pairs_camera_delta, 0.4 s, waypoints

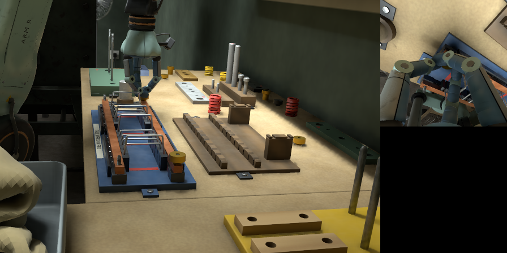R -120 -77 1064, -7 95 29, 28 30 -91, 17, tips 0 -11 143, 8 -15 138, 11 19 137. Base. Camera 304, 7 -95 -30

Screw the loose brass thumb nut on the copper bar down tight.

position x=+0 y=+0 z=+0 rotation rx=+0.1 ry=+0.2 rz=+0.1 grip=+10 thumb thumb_x=+0 thumb_y=+25 thumb_z=-18 index index_x=-28 index_y=+3 index_z=-22 middle middle_x=+11 middle_y=-32 middle_z=-23 | base forward=+0 left=+0 turn_left=+0.0
